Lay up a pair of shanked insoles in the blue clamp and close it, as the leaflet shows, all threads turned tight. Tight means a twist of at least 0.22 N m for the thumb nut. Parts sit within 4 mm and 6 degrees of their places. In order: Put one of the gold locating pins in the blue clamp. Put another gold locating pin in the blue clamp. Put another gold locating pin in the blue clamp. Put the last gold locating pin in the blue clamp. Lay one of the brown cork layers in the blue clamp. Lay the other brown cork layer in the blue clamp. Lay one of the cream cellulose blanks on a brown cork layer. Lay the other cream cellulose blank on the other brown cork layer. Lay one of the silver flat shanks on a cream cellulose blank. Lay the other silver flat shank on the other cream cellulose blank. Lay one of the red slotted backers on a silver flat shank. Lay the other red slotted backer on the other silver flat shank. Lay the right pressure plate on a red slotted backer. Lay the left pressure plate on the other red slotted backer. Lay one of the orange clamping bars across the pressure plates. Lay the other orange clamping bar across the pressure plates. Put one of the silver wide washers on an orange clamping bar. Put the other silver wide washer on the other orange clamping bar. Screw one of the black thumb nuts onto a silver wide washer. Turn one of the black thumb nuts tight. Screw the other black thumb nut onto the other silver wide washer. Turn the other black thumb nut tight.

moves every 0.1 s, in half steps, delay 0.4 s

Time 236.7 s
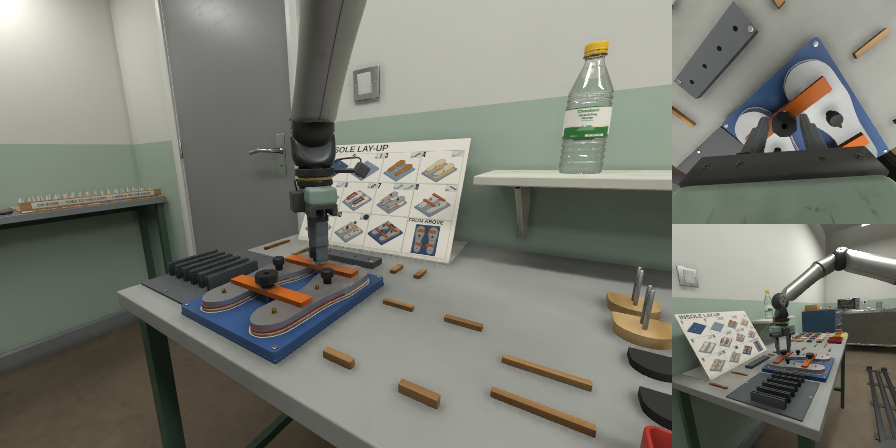C512 R491550389500600500538500407044e501446311

hold
hold
hold
R500500500500500500460
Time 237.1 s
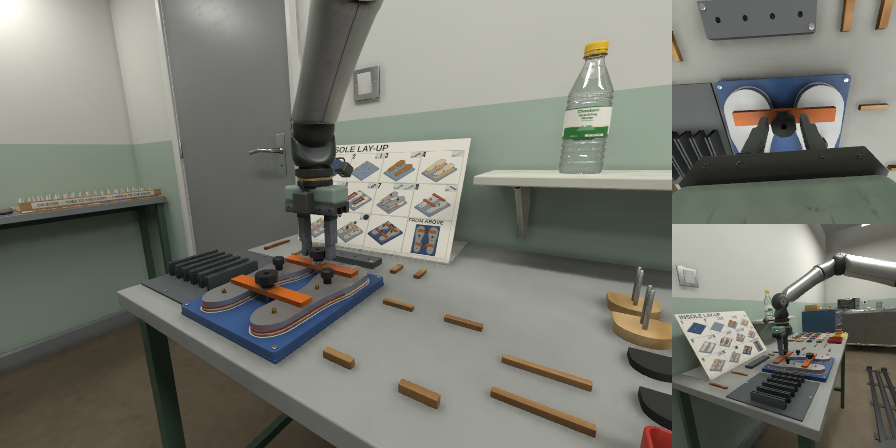C512 R491550389500600500584500446044e505450310

R500500500500500500460
R500500500500500500460
R500500500500500500490
R500500500500504500490
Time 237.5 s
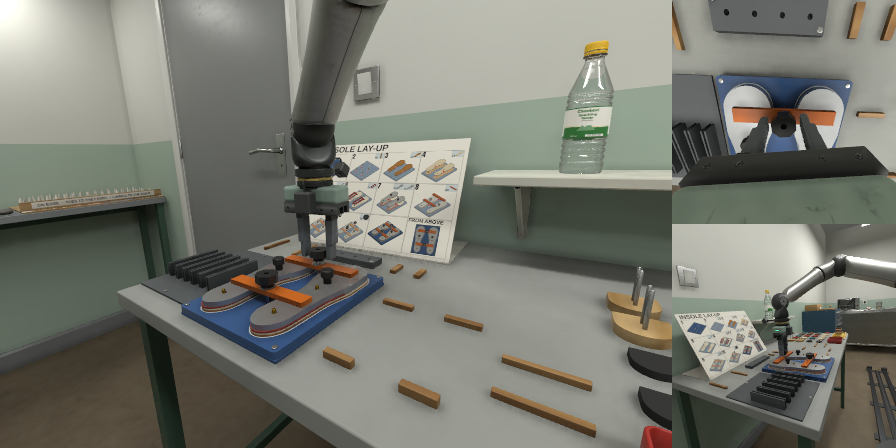C512 R491550389500600500587500450044e505451309

R500500500500528500490
R500500500500554500500
R500500500500580500500
R500500500500598500500e481478508
R500500500500604500500
